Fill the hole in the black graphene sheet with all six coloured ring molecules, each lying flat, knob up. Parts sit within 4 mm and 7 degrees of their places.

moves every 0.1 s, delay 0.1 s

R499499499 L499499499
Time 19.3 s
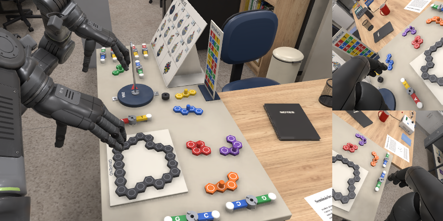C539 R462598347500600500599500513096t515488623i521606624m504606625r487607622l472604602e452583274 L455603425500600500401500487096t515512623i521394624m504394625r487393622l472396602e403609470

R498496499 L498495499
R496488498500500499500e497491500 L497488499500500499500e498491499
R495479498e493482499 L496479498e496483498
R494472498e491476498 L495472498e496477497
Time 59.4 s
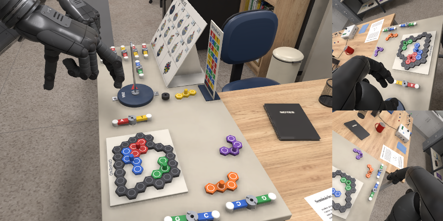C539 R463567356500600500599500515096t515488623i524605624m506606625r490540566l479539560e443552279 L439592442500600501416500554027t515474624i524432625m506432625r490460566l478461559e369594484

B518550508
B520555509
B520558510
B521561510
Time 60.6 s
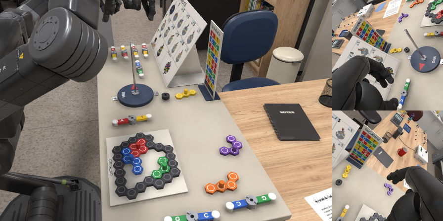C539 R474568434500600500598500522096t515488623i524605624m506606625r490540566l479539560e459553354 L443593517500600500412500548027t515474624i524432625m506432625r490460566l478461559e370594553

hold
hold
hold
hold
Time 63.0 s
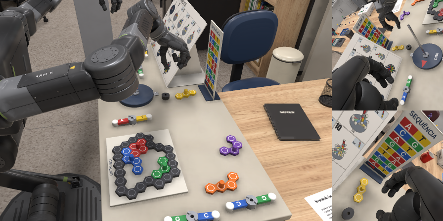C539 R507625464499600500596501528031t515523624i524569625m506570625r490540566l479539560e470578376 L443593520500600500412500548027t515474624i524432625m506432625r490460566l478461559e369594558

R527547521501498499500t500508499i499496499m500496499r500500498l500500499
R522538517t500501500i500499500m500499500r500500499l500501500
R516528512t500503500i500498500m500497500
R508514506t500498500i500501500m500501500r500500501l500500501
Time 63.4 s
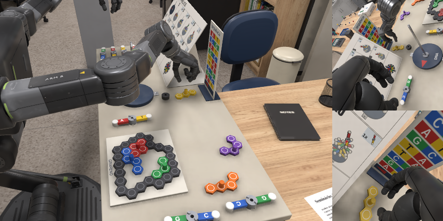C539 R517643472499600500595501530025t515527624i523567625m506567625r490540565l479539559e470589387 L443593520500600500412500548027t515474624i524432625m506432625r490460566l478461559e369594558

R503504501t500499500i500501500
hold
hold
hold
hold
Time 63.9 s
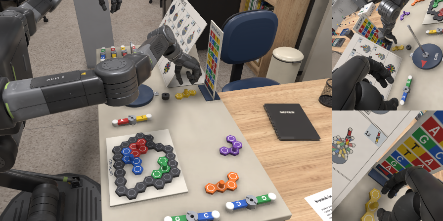C539 R518646473500600500595500530027t515526624i524568625m506568625r490540566l479539560e469592390 L443593520500600500412500548027t515474624i524432625m506432625r490460566l478461559e369594558

hold
R499497499
hold
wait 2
R499508499
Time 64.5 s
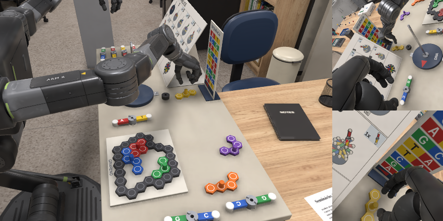C539 R518645473500600500595500530027t515526624i524568625m506568625r490540566l479539560e469592390 L443593520500600500412500548027t515474624i524432625m506432625r490460566l478461559e369594558

R499517499
R499523499
R499522499t500501500i500498500m500498500
R499517499t500504500i500496500m500496500
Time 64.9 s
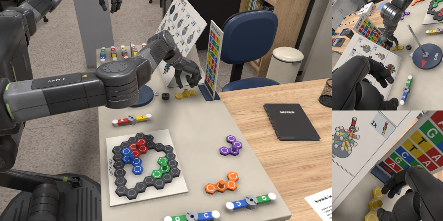C539 R518651473500600500595500530027t515526624i524568625m506568625r490540566l479539560e469595390 L443593520500600500412500548027t515474624i524432625m506432625r490460566l478461559e369594558

R499510499i500496500
R499504498i500495500m500496500
Rt500503500i500495500m500496500
Ri500495500m500496500
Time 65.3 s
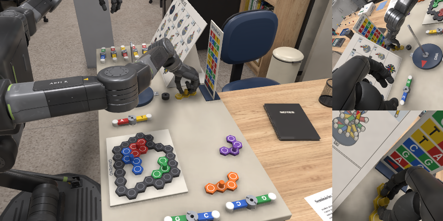C539 R518657473500600500595500530018t515529624i524562625m506563625r490540566l479539560e469598390 L443593520500600500412500548027t515474624i524432625m506432625r490460566l478461559e369594558

Rt500503500i500495500m500496500
Rt500503500i500495500m500496500
Rt500503500i500495500m500496500
Rt500503500i500495500m500496500
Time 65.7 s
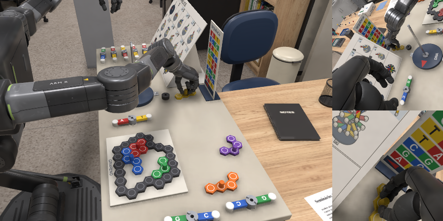C539 R518657473500600500595500530011t515532624i524557626m506559625r490540566l479539560e469598390 L443593520500600500412500548027t515474624i524432625m506432625r490460566l478461559e369594558

Rt500499500i500500499m500496500
Ri500500499m500495500
R499496499t500504499i499497499m500499499r500500499l500500499
R499490499m500501499r500501498l500500498
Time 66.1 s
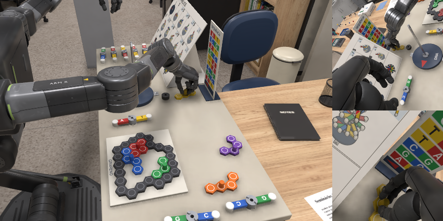C539 R518657473500600500595500530009t515531624i524555625m506555626r490540566l479539560e469598390 L443593520500600500412500548027t515474624i524432625m506432625r490460566l478461559e369594558

R499481499r500500497l500500497
R499472499t500503500r500501498
R499470499t501502500
R500473499
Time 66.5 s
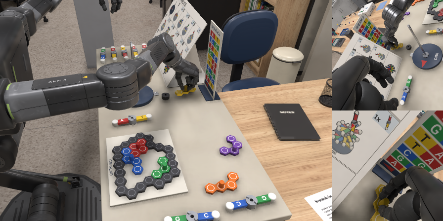C539 R518649473500600500595500530008t514533624i524555626m506556625r490541563l478539557e469593389 L443593520500600500412500548027t515474624i524432625m506432625r490460566l478461559e369594558

R499482499
hold
hold
Rl501500501
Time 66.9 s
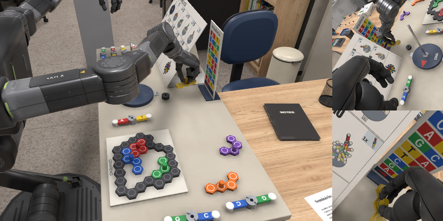C539 R518643473500600500595500530008t515532625i524555626m506556625r490541563l478539557e469590389 L442593520500600500412500548027t515474624i524432625m506432625r490460566l478461559e369594558

hold
R498498496500501500500
R493498483500507500500
R486497468500516499500
R479496452500524499500
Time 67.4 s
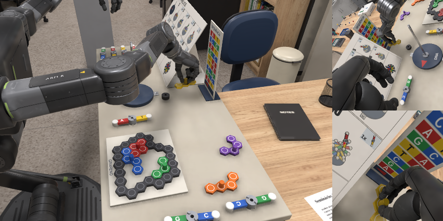C539 R517643471500600500596500526008t515532625i524555626m506556625r490541564l479539558e470590387 L443593520500600500412500548027t515474624i524432625m506432625r490460566l478461559e369594558

R473496443500529499500r500499501
R471496437500533499500
R470496435500534500500e502498467
R470495435499534500500e500495469
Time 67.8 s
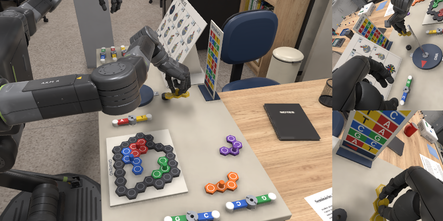C539 R506642446503600501598498483008t515532625i524555626m506556625r490540564l479539558e472586369 L442593520500600500412500548027t515474624i524432625m506432625r490460566l478461559e369594558

R469496434499535500500e496478471
R470495434500535499500e492464473
R470495434500534499500e488458474
R469496434500534500500e483454474
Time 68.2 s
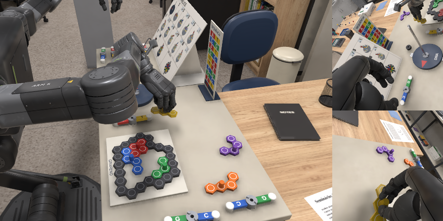C539 R494640420504600500579497439008t515532625i524555626m506556625r490540564l479539558e469574357 L442593520500600500412500548027t515474624i524432625m506432625r490460566l478461559e370595558

R470495434500535500500e481459473
R470495434500535500500e482473468
R469497434501535500500e481482462
R470499435501535499500e481491457
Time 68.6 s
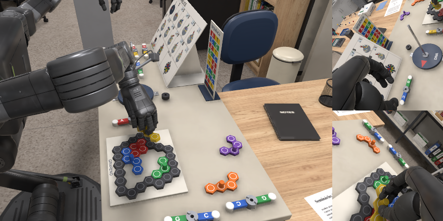C539 R483639394506600499542497409008t515532625i524555626m506556625r490540564l479539558e462562343 L442593520500600500412500548027t515474624i524432625m506432625r490460566l478461559e369594558

R471507439501533500500e483504456
R480519456501525500500e491513470
R489527475500517500500
R496526491
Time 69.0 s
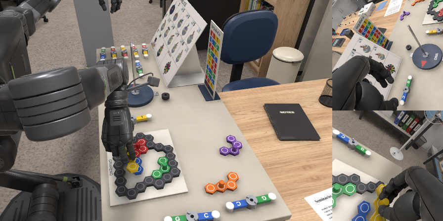C539 R474642374507600499506499400008t515532625i524555626m506556625r490540564l479539558e457564331 L442593520500600500412500548027t515474624i524432625m506432625r490460566l478461559e369594558

R499518498500503500500
R499509500
hold
hold
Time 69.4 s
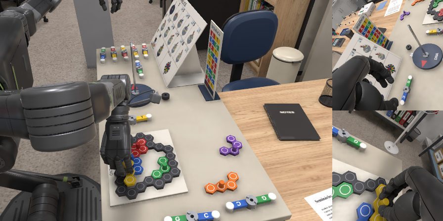C539 R473650372507600499499499400008t515532625i524555626m506556625r490540564l479539558e459568331 L443593520500600500412500548027t515474624i524432625m506432625r490460566l478461559e369594558

hold
hold
R500501499500500501500
R500503500
R500504500
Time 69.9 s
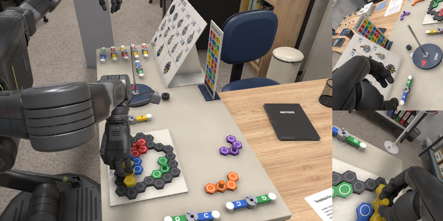C539 R473651372506600498499499400008t515532625i524555626m506556625r490540564l479539558e459569331 L443593520500600500412500548027t515474624i524432625m506432625r490460566l478461559e369594558

R500503499
R500503499
R499504499
R499505499
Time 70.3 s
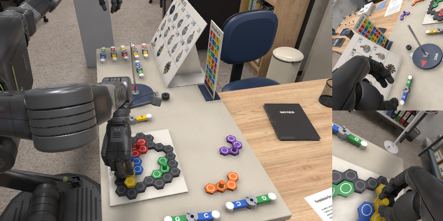C539 R473653372506600498499498400008t515532625i524555626m506556625r490540564l479539558e460569332 L443593520500600500412500548027t515474624i524432625m506432625r490460566l478461559e369594558

R499505499t501502499i500498499
Rt500501500i500499500
R500501500t500499500i500501500m500501500
Ri500502500m500502500
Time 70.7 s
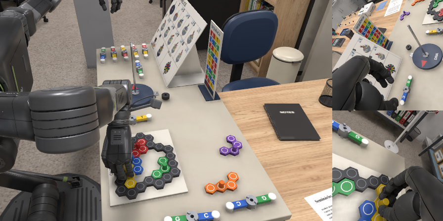C539 R473654372506600498499499400008t515532625i524555626m506556625r490540564l479539558e461570332 L443593520500600500412500548027t515474624i524432625m506432625r490460566l478461559e369594558

Rt500498500i500502500m500503500
R499499499t500497500i500503500m500503500
Rt500494500i500508500m500506500
Rt500494500i500511500m500509501r500500501l500500501
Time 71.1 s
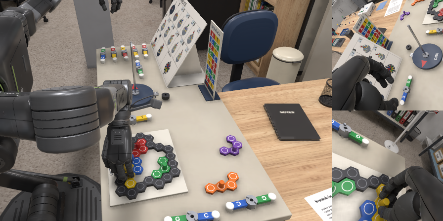C539 R473655372506600498499499400014t514529625i524558626m506559625r490540564l479539558e461570332 L443593520500600500412500548027t515474624i524432625m506432625r490460566l478461559e369594558

Rt500497500
Rr500500501l500500501
Rr500500501
R499496499
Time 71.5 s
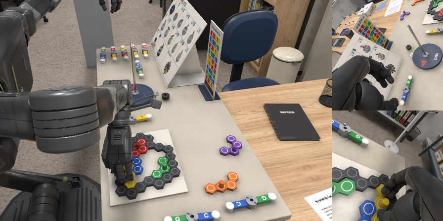C539 R473655372506600498499499400027t514525625i524568626m506567626r490540565l479539559e461570332 L443593520500600500412500548027t515474624i524432625m506432625r490460566l478461559e369594558

R499489499
R503480498500498500500
R512470497500494500500
R527471495499490501500
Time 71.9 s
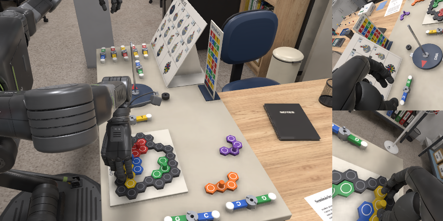C539 R474649372506600499501498400027t514525625i524568626m506568626r490540566l479539559e458567330 L443593520500600500412500548027t515474624i524432625m506432625r490460566l478461559e369594558

R547482494499485501500e495493496
R561494492500482501500e499498500
R568500490500480501500
R568502490500480501500
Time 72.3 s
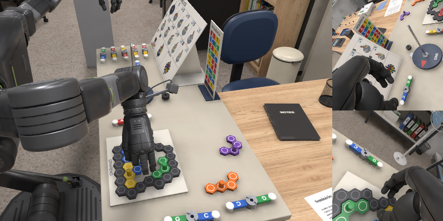C539 R490643370504600499519498402027t514525625i524568626m506568626r490540566l479539559e457565329 L442593520500600500412500548027t515474624i524432625m506432625r490460566l478461559e369594558

R568503490500480501500e508515503
R565503491500481501500e509519503
R562503491500482501500e510517507
R554503492500484500500e509511509
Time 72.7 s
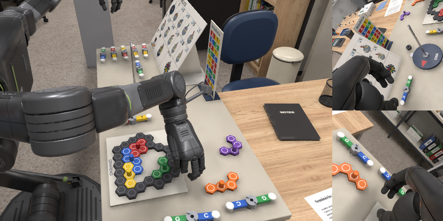C539 R518644366501600500544500410027t514525625i524568626m506568626r490540566l479539559e460570330 L443593520500600500412500548027t515474624i524432625m506432625r490460566l478461559e369594558

R543502494500487499500
R528502496500491499500
R513500498
hold
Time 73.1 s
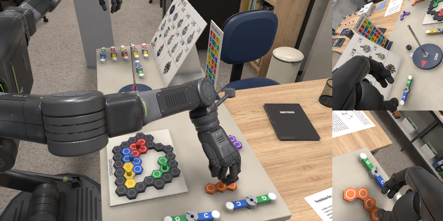C539 R537645364499600500561500420027t514525625i524568626m506568626r490540566l479539559e463575335 L443593520500600500412500548027t515474624i524432625m506432625r490460566l478461559e369594558

hold
R499500500
hold
hold
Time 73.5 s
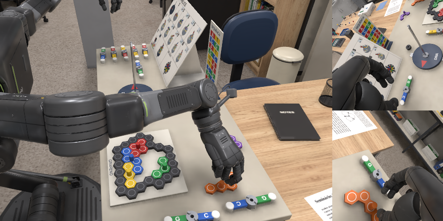C539 R537645364500600500561500421027t514525625i524568626m506568626r490540566l479539559e463575335 L442593520500600500412500548027t515474624i524432625m506432625r490460566l478461559e369594558

hold
R499500500
hold
hold
hold
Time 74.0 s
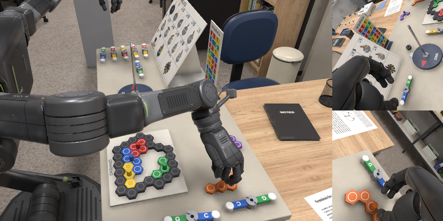C539 R537646364500600500561500421027t514525625i524568626m506568626r490540566l479539559e463575335 L443593520500600500412500548027t515474624i524432625m506432625r490460566l478461559e369594558

R499508500
R499517500
R499523500
R500523499t501504500i500495500m500496500
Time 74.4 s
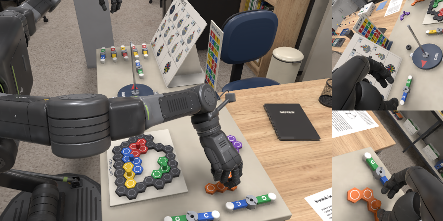C539 R537650364500600500561500421027t514525625i524568626m506568626r490540566l479539559e464576335 L443593520500600500412500548027t515474624i524432625m506432625r490460566l478461559e369594558

R499517499t501507500i500493500m500494500e503513500
R499510499i500493500
R499504499t500505500i500493500m500494500
Rt500505500i500493500m500494500
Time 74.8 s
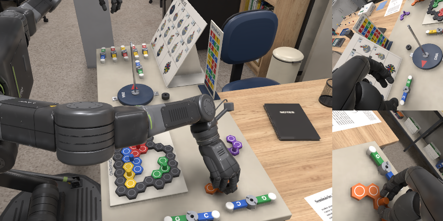C539 R537657364500600500561500421015t515532625i524561626m506562626r490540566l479539559e465581335 L443593520500600500412500548027t515474624i524432625m506432625r490460566l478461559e369594558

Rt500505500i499493500m500494500
Rt500506499i499492499m500494499
Rt500502499i499496499m500498499
Rt500507498i499496498m500498498r500500499l500500499
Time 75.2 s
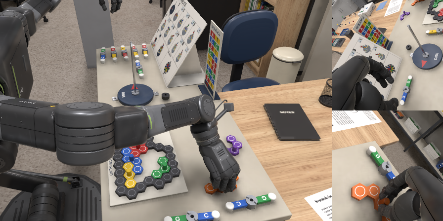C539 R537657364500600500561500421007t515534625i524555627m506556626r490540566l479539559e465581335 L443593520500600500412500548027t515474624i524432625m506432625r490460566l478461559e369594558

Rr500500497l500501498
Rt501507498m500498499
Rr500500497l501500498
Rr500501498l500500498
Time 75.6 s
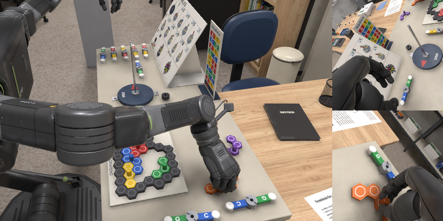C539 R537657364500600500561500421006t515535625i524556626m506557625r490540563l479540557e465581335 L443593520500600500412500548027t515474624i524432625m506432625r490460566l478461559e369594558

hold
R499498499
hold
hold
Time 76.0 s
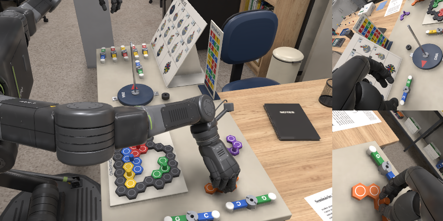C539 R537657364500600500561500421006t515535625i524556626m506557625r490541562l478540556e465581335 L443593520500600500412500548027t515474624i524432625m506432625r490460566l478461559e369594558

hold
R499493499t501505499r500500499
R499486499t501504499m500498499
R500476499i499497499r499500500
R499470499m500499500r500500501l501500501
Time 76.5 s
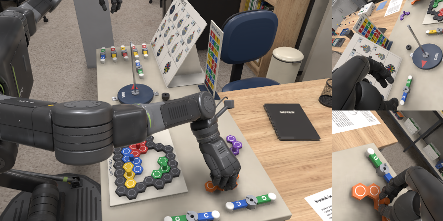C539 R537653364500600500561500421007t515534625i524555626m506556625r490541561l478540556e464580335 L443593520500600500412500548027t515474624i524432625m506432625r490460566l478461559e369594558

R499471499t500504499
R499478500r500500502
R500488500i500497499l500500501
Rt501503499
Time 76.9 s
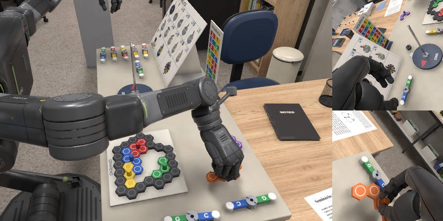C539 R537643364500600500561500421007t515534625i524556626m506557626r490541563l479540557e463576334 L442593520500600500412500548027t515474624i524432625m506432625r490460566l478461559e369594558

hold
R499499499
hold
R490498501500497500500
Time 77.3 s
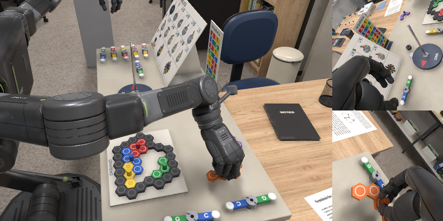C539 R537643364500600500561500421007t515534625i525555626m506557626r490541563l478540557e463575334 L443593520500600500412500548027t515474624i524432625m506432625r490460566l478461559e369594558

R475497504500492500500
R458495508500488500500r500500501
R444494510500484500500
R436493513500482500500e475492467
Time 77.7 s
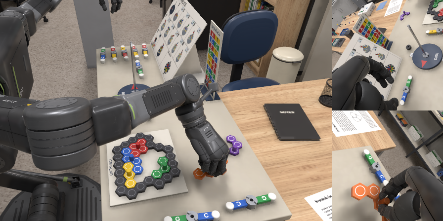C539 R522642367501600499572499431007t515534625i525555626m506557626r490541564l478540557e457573324 L443593520500600500412500548027t515474624i524432625m506432625r490460566l478461559e369594558

R433493514500480500500e475493471
R431495515500480501500
R431501514500480501500
R444510511500483501500
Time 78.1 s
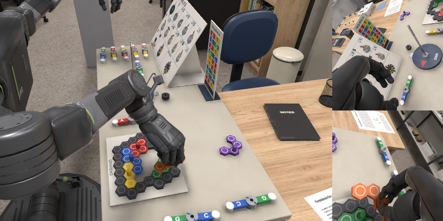C539 R495640373501600499588499453007t515534625i525555626m506557626r490541564l478540557e447572312 L442593520500600500412500548027t515474624i524432625m506432625r490460566l478461559e369594558

R465523506500488501500e496519489
R484528502500493501500e502520495
R495523501e504513499
R499513500e503506501
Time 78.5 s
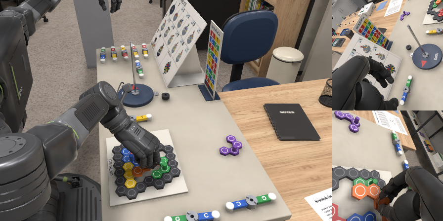C539 R485649375501600499593499464007t515534625i525555626m506557626r490541564l478540557e447578310 L443593520500600500412500548027t515474624i524432625m506432625r490460566l478461559e369594558

R500505500
hold
hold
hold
hold
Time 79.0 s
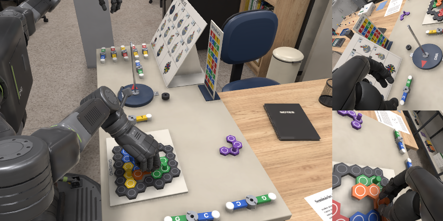C539 R485651375501600499593499464007t515534625i525555626m506557626r490541564l478540557e447579310 L443593520500600500412500548027t515474624i524432625m506432625r490460566l478461559e369594558

hold
R500501500500498499500
R500502500500497498500
R500503500
R500503499
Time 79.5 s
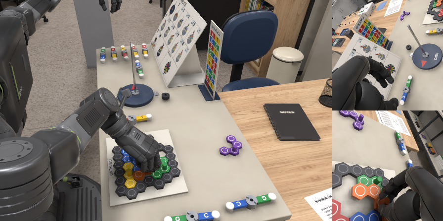C539 R486652375502600499594498467007t515534625i525555626m506557626r490541564l478540557e447579309 L442593520500600500412500548027t515474624i524432625m506432625r490460566l478461559e369594558

R499504499
R499505500
R499505500
R499505499e501506500
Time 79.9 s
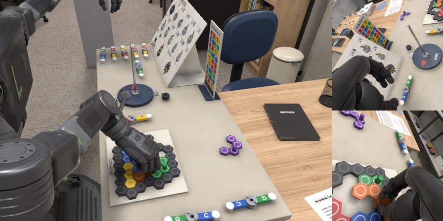C539 R486653375503600499594497467007t515533625i524554625m506556626r490541564l478540557e447580310 L442592520500600500412500548027t515474624i524432625m506432625r490460566l478461559e369594558

R500505499e500508497
R500505499e501506500
hold
hold
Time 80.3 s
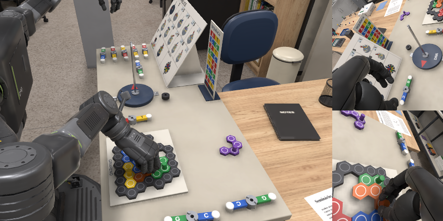C539 R486654375503600500594497467007t515531625i524552625m506555625r490541564l478540557e447582309 L442592520500600500412500548027t515474624i524432625m506432625r490460566l478461559e369594558

hold
R500500498
R500497498
R500494498
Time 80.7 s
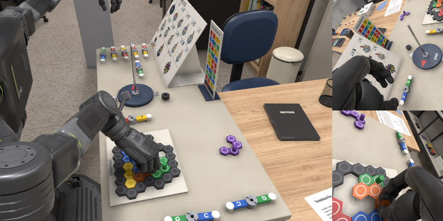C539 R486653375503600499594497467007t515532625i524554625m506556625r490541564l478540557e447582309 L442593520500600500412500548027t515474624i524432625m506432625r490460566l478461559e369594558

R500492499
R499493500
hold
hold
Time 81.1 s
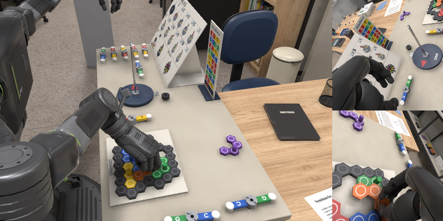C539 R486651375502600499594498467007t515533625i524554626m506556626r490541564l478540557e447581309 L442592520500600500412500548027t515474624i524432625m506432625r490460566l478461559e369594558

hold
R500500499502499502500
R501500499504498503500
R501500498505498504500
R501501499505498504500
